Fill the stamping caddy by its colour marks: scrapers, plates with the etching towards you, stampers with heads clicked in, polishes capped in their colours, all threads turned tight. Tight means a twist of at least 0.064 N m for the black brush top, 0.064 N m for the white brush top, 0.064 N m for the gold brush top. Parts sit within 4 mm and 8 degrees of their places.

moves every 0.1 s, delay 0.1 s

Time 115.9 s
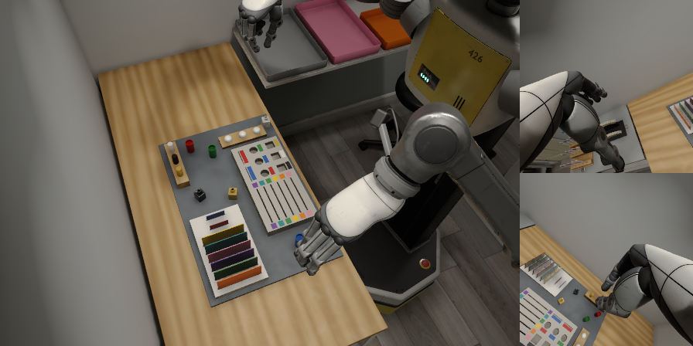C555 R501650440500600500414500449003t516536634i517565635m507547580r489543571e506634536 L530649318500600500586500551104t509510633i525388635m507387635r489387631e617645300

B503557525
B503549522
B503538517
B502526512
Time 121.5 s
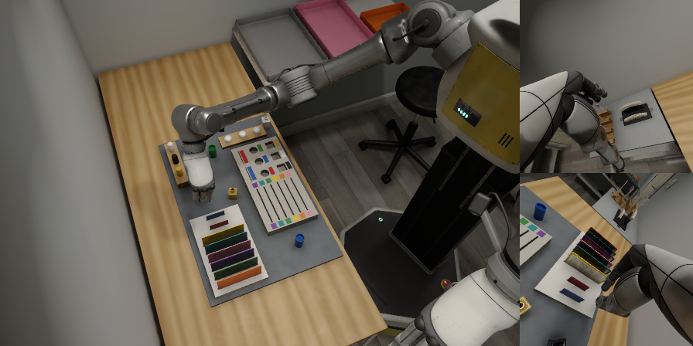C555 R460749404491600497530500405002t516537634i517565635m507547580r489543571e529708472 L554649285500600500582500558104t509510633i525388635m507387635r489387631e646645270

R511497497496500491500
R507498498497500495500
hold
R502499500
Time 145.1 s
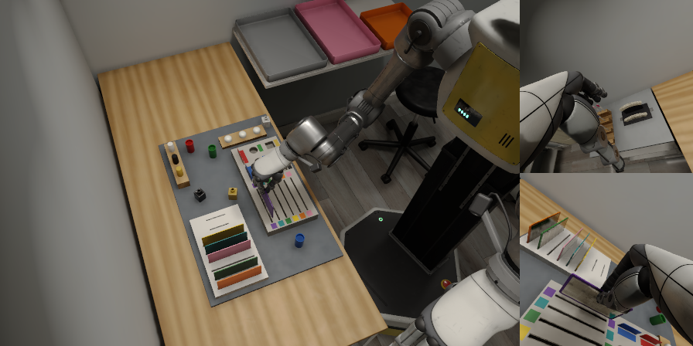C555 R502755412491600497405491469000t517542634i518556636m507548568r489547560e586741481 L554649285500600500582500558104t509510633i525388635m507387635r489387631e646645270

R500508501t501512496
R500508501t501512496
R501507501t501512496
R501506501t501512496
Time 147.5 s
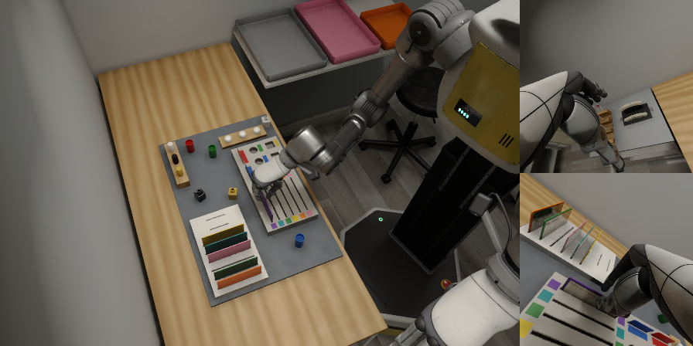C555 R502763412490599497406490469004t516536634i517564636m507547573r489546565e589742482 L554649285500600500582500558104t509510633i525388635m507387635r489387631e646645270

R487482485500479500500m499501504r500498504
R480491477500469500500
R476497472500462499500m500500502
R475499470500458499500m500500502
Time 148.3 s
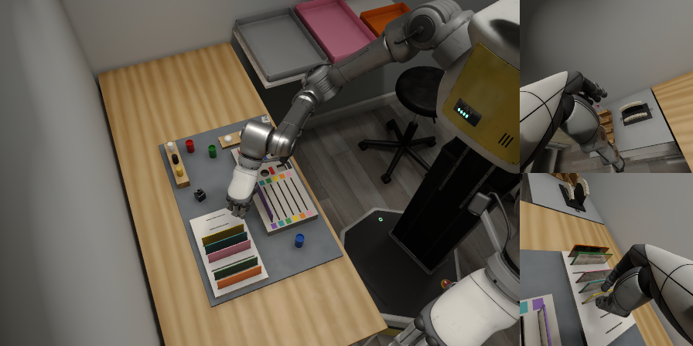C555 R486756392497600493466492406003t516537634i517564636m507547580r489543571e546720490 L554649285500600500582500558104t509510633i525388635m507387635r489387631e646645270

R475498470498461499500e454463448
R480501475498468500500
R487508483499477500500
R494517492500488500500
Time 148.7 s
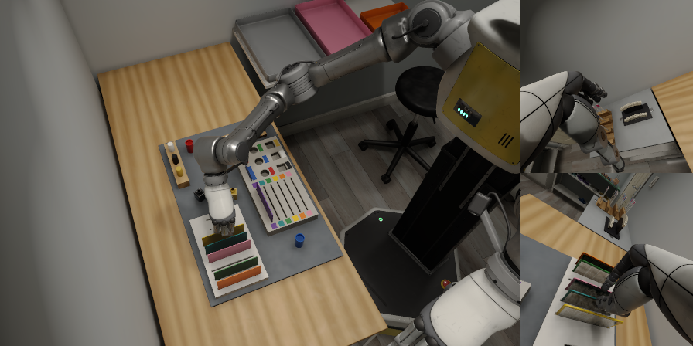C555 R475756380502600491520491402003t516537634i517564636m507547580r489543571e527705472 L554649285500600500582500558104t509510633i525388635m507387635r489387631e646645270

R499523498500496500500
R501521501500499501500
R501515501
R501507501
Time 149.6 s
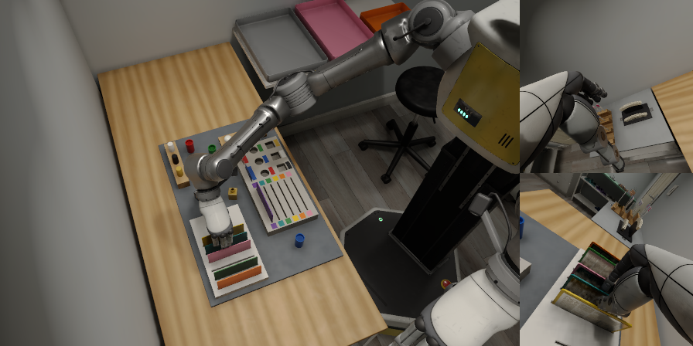C555 R474767378503600491531491405003t516537634i517564636m507547580r489543571e526705463 L554649285500600500582500558104t509510633i525388635m507387635r489387631e646645270

R501500500t501505500i501493500
Rt501505500i501494499
Rt501504500
R501497501t500502499i500496499
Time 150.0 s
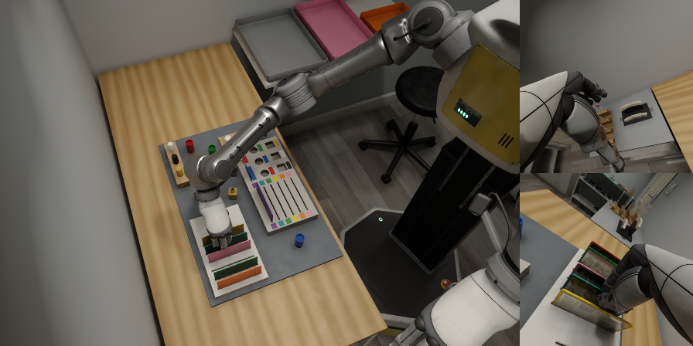C555 R474768378504600491530491405000t517541635i518558636m507547580r489543571e526705462 L554649285500600500582500558104t509510633i525388635m507387635r489387631e646645270

R501491501t501506497i501492497m500500498r500500499
R501482501t501510496i502487496m500500496r500500497
R503468502500502500500t501512496
R505457504500505500500t501512496m500500497r500500497
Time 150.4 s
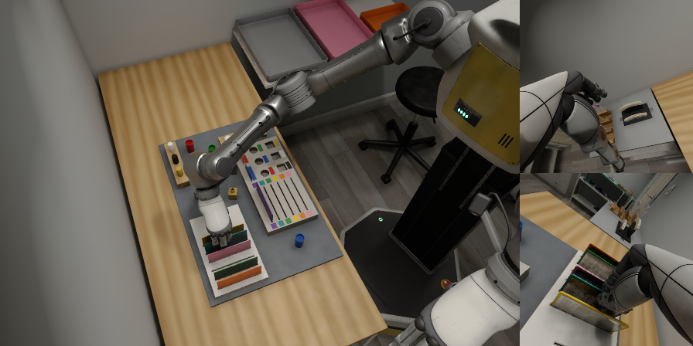C555 R474764378504600491530491405000t517542634i518556636m507547578r489543570e525705464 L554649285500600500582500558104t509510633i525388635m507387635r489387631e646645270

R509455510500511500500t501512496i502489496m500500497r500500497
R515461516500518500500t501512496m500500497r500500497
R522476524500527500500t501512496m500500497r500501497
R526488529500533500500t501512496m500500497r500501497
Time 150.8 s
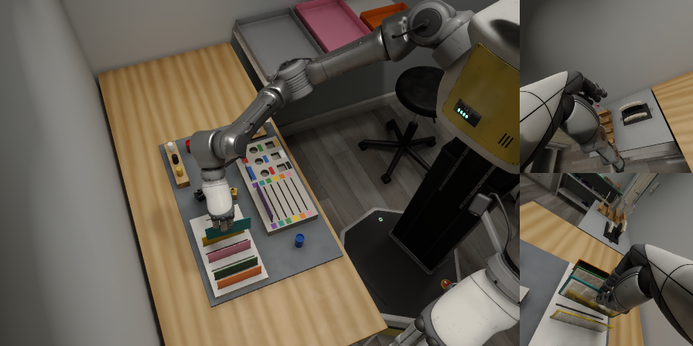C555 R477747382502600492515491401000t517542634i519556636m507547574r489543566e526704477 L554649285500600500582500558104t509510633i525388635m507387635r489387631e646645270

R531496532499538500500e541530542
R533499532499541500500t501512496m500500497r500501497e550538530
R533501533500542500500e555542517
R532500533500542500500t501512496m500501497r500501498
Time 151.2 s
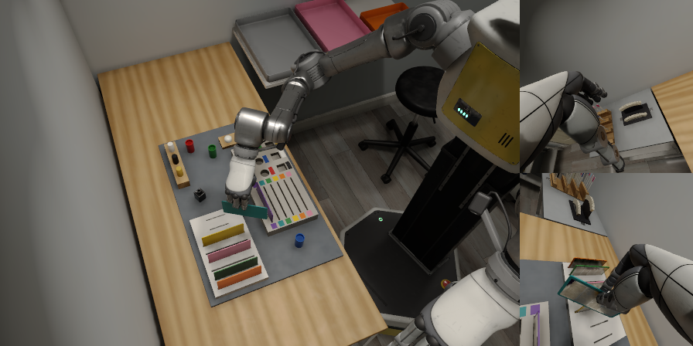C555 R489744394497600491462491408000t517542634i519556636m507547571r489545562e543715496 L554649286500600500582500558104t509510633i525388635m507387635r489387631e646645270

R531500532500541500500
R529501530501538500500
R524503526501532500500
R519506520501525500500
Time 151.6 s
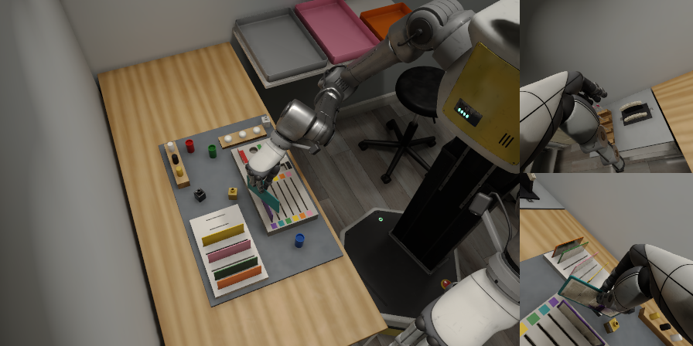C555 R502744408493600493418490444000t517542634i519556636m507548568r489546560e566730496 L554649285500600500582500558104t509510633i525388635m507387635r489387631e646645270

R513512513502517500500
R508518508502510500500
R504521504
R502521502
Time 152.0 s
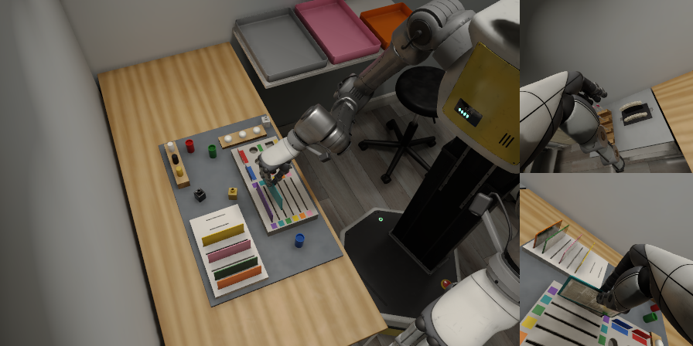C555 R507748414491600496406490469000t517542634i519556636m507548568r489546560e578736493 L554649285500600500582500558104t509510633i525388635m507387635r489387631e646645270

R501515501
R501509501
R501504500
hold
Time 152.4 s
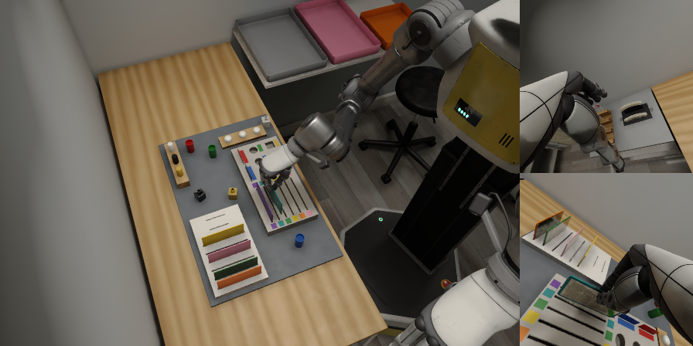C555 R508755414491600497405491469000t517542634i519556636m507548568r489546560e581737493 L554649285500600500582500558104t509510633i525388635m507387635r489387631e646645270

hold
hold
R501501501500502501500
R501503501500504501500
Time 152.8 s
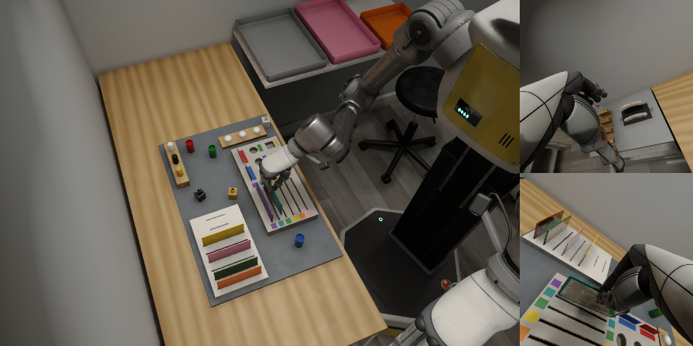C555 R508755414491600497405491469000t517542634i519556636m507548568r489546560e582737493 L554649285500600500582500558104t509510633i525388635m507387635r489387631e646645270

R502504501500505502500
R502504501500504502500
hold
R500500501500501501500
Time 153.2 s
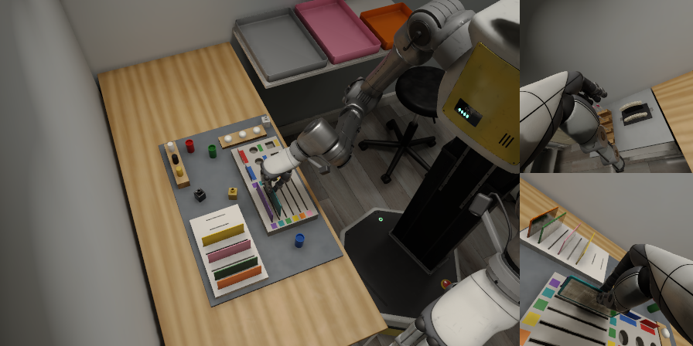C555 R508757414489599498404488475000t517542634i519556636m507548568r489546560e584739492 L554649285500600500582500558104t509510633i525388635m507387635r489387631e646645270

hold
hold
R501501500
R500503500499500499500t503513496m500501500r500501500
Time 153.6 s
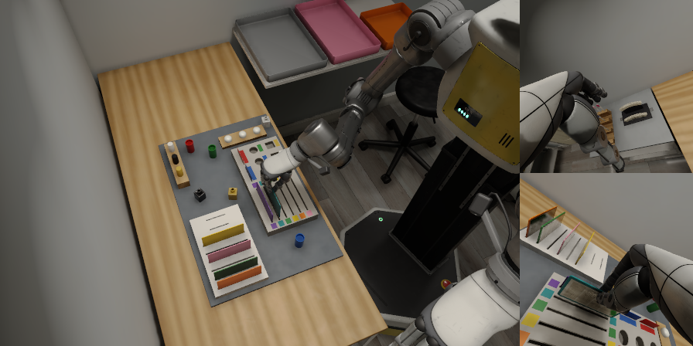C555 R508757414488599498404488476000t517542634i519556636m507548568r489546560e585739491 L554649285500600500582500558104t509510633i525388635m507387635r489387631e646645270

R500504501
R500504501
R501504501
R501503500t503511496
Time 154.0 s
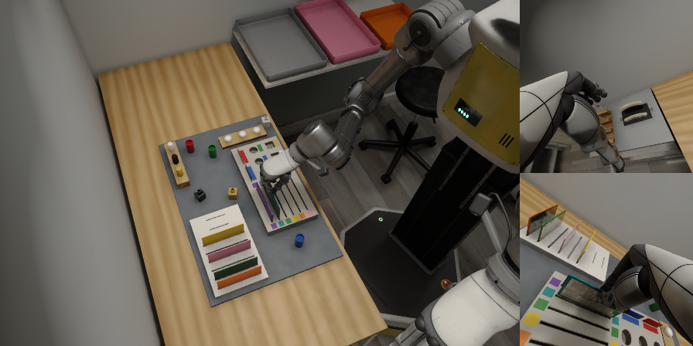C555 R507760414489599497404489476000t517543634i519556636m507549568r489547560e585739491 L554649285500600500582500558104t509510633i525388635m507387635r489387631e646645270

R501503500
R501504501
R501504501t503512496
R500504501
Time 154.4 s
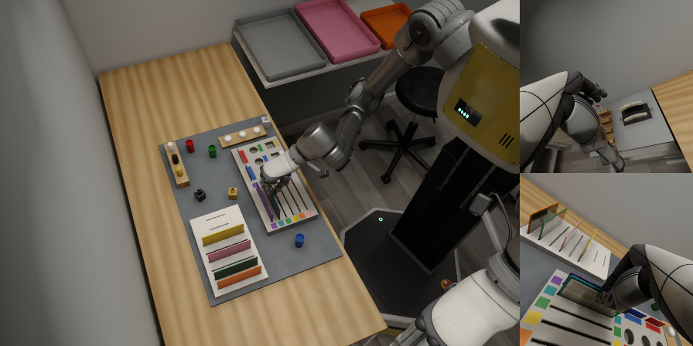C555 R508762414489599497404489476000t517543634i519556636m507549568r489547560e586739491 L554649285500600500582500558104t509510633i525388635m507387635r489387631e646645270

Rt504512496
Rt504512496
R501499501t504512496
Rt504512496
R501500501t503509497i501491497
R501505501t501503499i500497499
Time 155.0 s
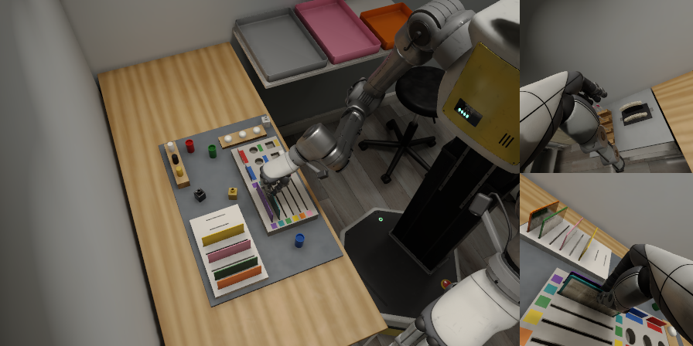C555 R507763414489599497404489476000t517543634i519556636m507549568r489547560e587739492 L554649285500600500582500558104t509510633i525388635m507387635r489387631e646645270

R501510501t500499500i500501500
R501510501
R501507500t500499500i500501500
R501504500t500499500
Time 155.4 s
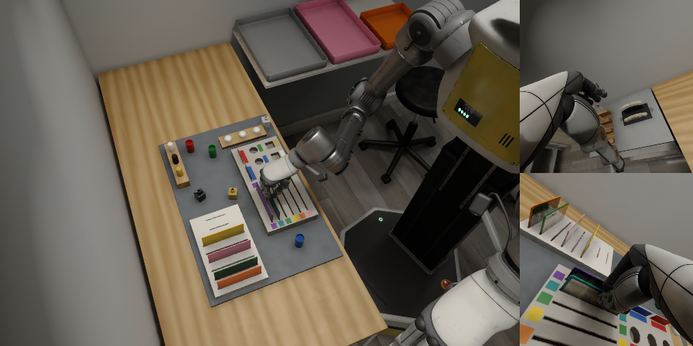C555 R508766414489599497404489476000t517541634i519558636m507549568r489547560e588739492 L554649285500600500582500558104t509510633i525388635m507387635r489387631e646645270

R500501501t500497500i500503500
R500496501t499495500i499507500m500499503r500499503e494499501
R500491501m500497505r500499506
R501485500t500498500i499504500m500499507r500499506
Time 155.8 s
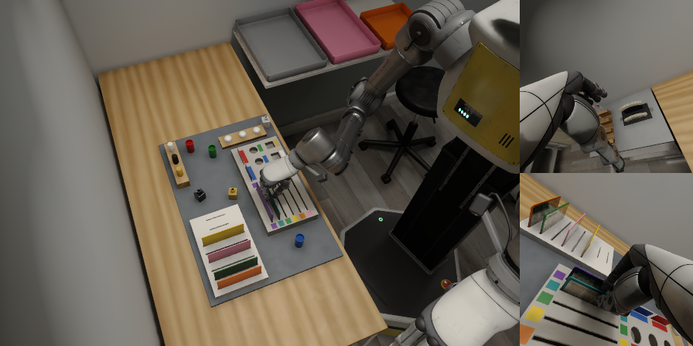C555 R507766414489599497404488476002t516537634i518562636m507548570r489546562e588739492 L554649285500600500582500558104t509510633i525388635m507387635r489387631e646645270

R500480498500498500500m500500504r500499506
R497480492500492500500t500501500i499500499m500500502r500498505
R492484484500485500500m500500502
R487492473500477500500m500500502r500499502
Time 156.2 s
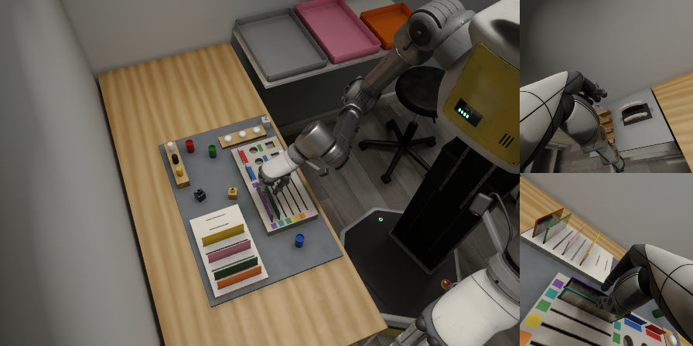C555 R506759411489599496406488468003t516536634i517564635m507547575r489544570e583738492 L555649285500600500582500558104t509510633i525388635m507387635r489387631e646645270

R483497464500469499500m500500502
R480499457500463499500m500500502
R479499453500459499500m500500502
R478499451499458499500m500500502
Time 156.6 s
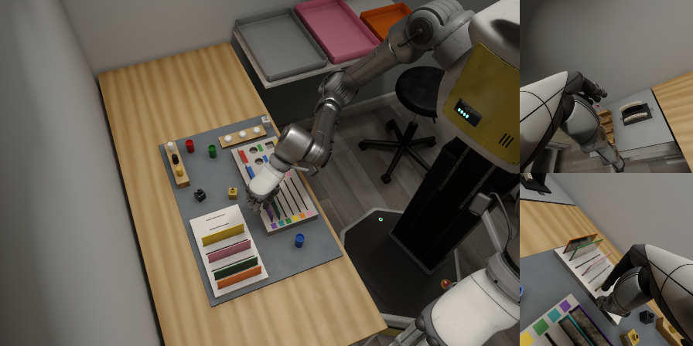C555 R499758395492600494431490429003t516537634i517565635m507547578r489543571e564731493 L554649285500600500582500558104t509510633i525388635m507387635r489387631e646645270

R477498451499458499500m500500502
R477497451499458499500
R477497453499459499500
R479497457499463500500
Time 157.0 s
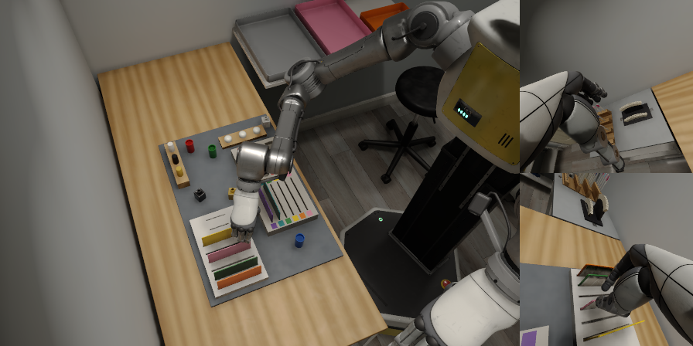C555 R489758374499600492485492401002t516537634i517565635m507547580r489543571e535712484 L554649285500600500582500558104t509510633i525388635m507387635r489387631e646645270

R482498462499468500500
R488504471499476500500
R494509481499484500500
R498515491499492500500
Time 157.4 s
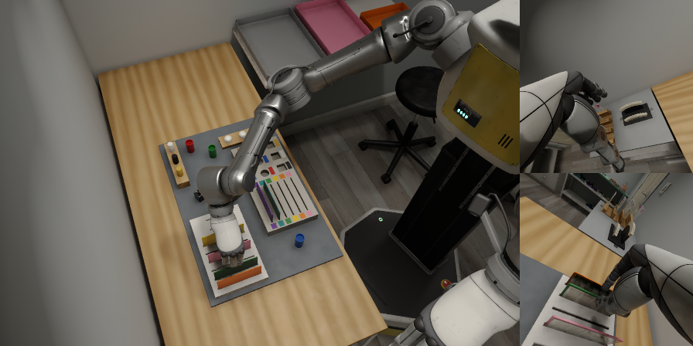C555 R482760360503600492526491404002t516537634i517565635m507547580r489543571e521699461 L554649285500600500582500558104t509510633i525388635m507387635r489387631e646645270

R500516498500497500500
R501514501
R501509501
R501504501
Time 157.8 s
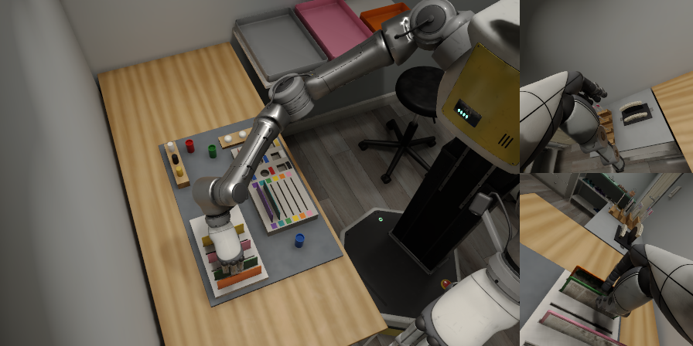C555 R481766358503600491531491405002t516537634i517565635m507547580r489543571e522699453 L554649285500600500582500558104t509510633i525388635m507387635r489387631e646645270

hold
hold
R501499502t500502500i500499500
R501500502499500500500t501505500i501496500
hold
